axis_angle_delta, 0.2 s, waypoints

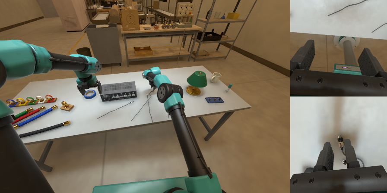R 880 -165 837, 16 -2 -99, -81 -57 -12, 26. L 587 279 1065, 0 0 -100, 0 -100 0, 94. Camera 52 -7 1506, 72 -6 -69, -9 -100 0

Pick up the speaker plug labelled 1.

right position: 0.5 -0.6 -2.4; rotation: -0.01 0.14 -0.99 0.5
left position: 0.0 0.0 0.0
